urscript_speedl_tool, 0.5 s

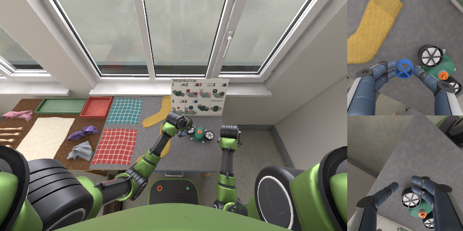R 323 769 300, 0 100 0, -77 0 -64, 27, tips 0 -23 145, 12 21 146, -12 21 147. L 69 768 354, -1 100 0, 87 1 49, 30, tips 0 24 145, 12 -24 146, -12 -24 146. Base. Head 0 57. Camera 1633, 0 84 54, 100 0 0

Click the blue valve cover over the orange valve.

speedl(in_tool([0.000, -0.001, 0.000, 0.00, 0.00, 0.00]), a=5) # right
rq_move(202) # right
set_thumb([0.000, 0.000, 0.000]) # right
set_index([0.000, 0.000, 0.000]) # right
set_middle([0.000, 0.000, 0.000]) # right
speedl(in_tool([-0.041, 0.163, 0.011, 0.00, 0.00, 0.00]), a=5) # left
rq_move(224) # left
set_thumb([0.000, 0.000, 0.000]) # left
set_index([0.000, 0.000, 0.000]) # left
set_middle([0.000, 0.000, 0.000]) # left
set_base([0.000, 0.000, 0.000])
set_head([0.00, 0.00])
